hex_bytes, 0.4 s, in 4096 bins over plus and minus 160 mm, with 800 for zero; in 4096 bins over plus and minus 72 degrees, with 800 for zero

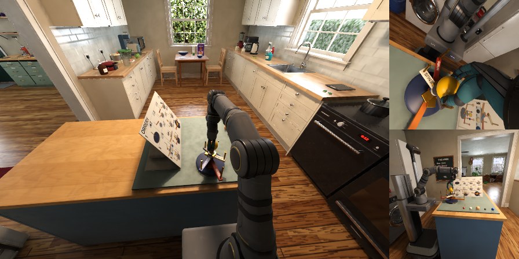R 84 446 434, 5 98 17, -27 18 -95, 46, tips 12 10 105, 20 68 105, 5 68 105. Base. Head -5 39. Camera 1478, 0 63 77, 100 0 0

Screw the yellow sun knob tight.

7E77F18088048F0D4B9DE80E84B7E77FE7D57F18027DC7F6800800800800800
